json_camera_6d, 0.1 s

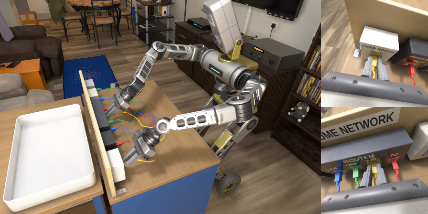R -267 36 1082, -70 70 14, -39 -55 74, 14. L -133 217 837, -70 70 14, -40 -54 74, 14. Base. Camera 1543, 1 -81 -59
{"right": {"position": [-0.267, 0.036, 1.082], "rotation": [-0.590, -0.463, -0.661, -0.395, -0.549, 0.737], "gripper": 0.014}, "left": {"position": [-0.133, 0.217, 0.837], "rotation": [-0.592, -0.462, -0.661, -0.400, -0.543, 0.738], "gripper": 0.014}, "base": [0.000, 0.000, 0.000]}

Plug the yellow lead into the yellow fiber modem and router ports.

{"right": {"position": [-0.275, 0.038, 1.080], "rotation": [-0.577, -0.478, -0.662, -0.397, -0.545, 0.739], "gripper": 0.000}, "left": {"position": [-0.141, 0.220, 0.834], "rotation": [-0.578, -0.475, -0.664, -0.399, -0.545, 0.737], "gripper": 0.000}, "base": [0.000, 0.000, 0.000]}
